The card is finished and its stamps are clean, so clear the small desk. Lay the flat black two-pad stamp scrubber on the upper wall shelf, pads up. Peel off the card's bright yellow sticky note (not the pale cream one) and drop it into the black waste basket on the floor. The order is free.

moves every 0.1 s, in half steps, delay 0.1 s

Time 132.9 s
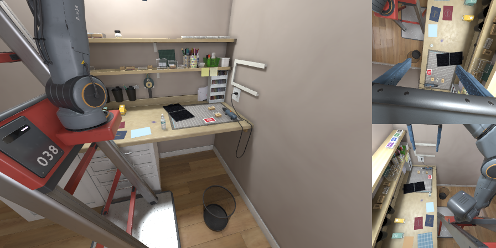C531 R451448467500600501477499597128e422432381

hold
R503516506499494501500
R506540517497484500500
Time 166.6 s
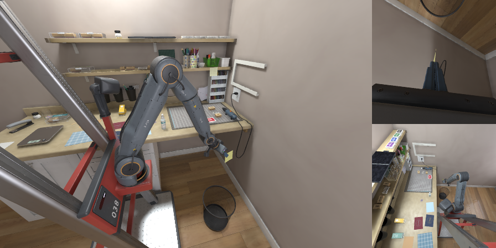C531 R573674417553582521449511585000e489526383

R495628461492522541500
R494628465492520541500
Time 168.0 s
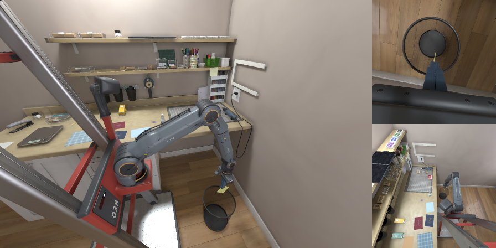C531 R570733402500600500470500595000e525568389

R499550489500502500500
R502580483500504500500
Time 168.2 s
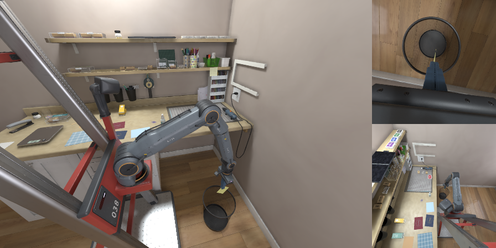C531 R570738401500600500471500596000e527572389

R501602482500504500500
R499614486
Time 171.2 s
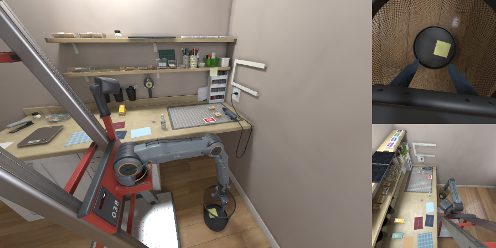C531 R570780398501600500473500596091e536606390

R500366500
R500376500499500501506
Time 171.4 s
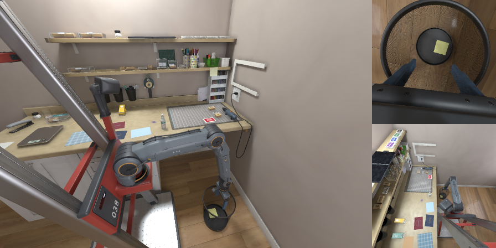C531 R570765398501600500473500596104e534592389

R500404500
R500434500
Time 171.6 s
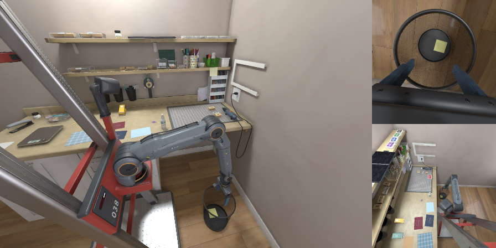C531 R570753398501600500473500596110e531582388

R500468500
hold
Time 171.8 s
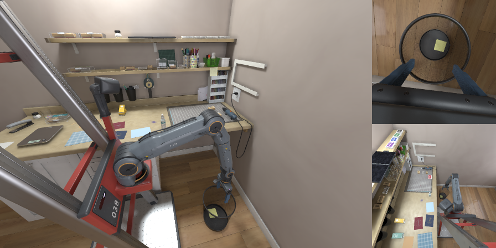C531 R570747398501600500473500596110e530578388

hold
hold
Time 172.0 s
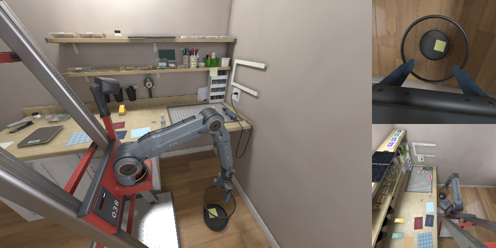C531 R570747398501600500473500596110e530578388

hold
hold
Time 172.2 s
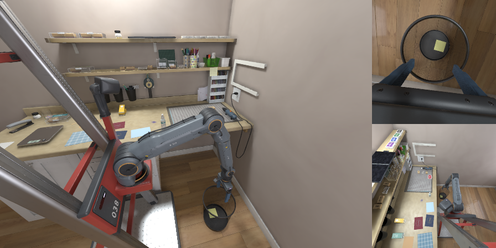C531 R570747398500600500473500596110e530578388

hold
hold
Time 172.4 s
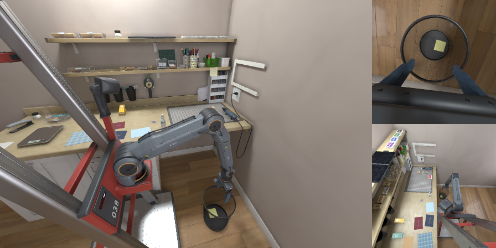C531 R570747398500600500473500596110e530578388

hold
hold
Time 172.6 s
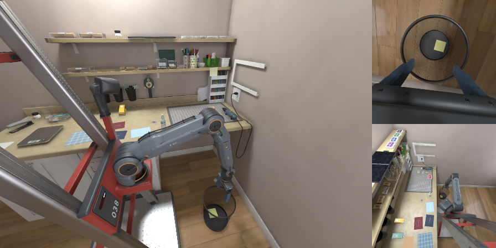C531 R570747398500600500473500596110e530578388

hold
hold
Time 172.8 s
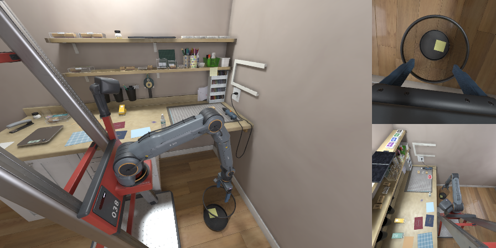C531 R570747398500600500473500596110e530578388

done
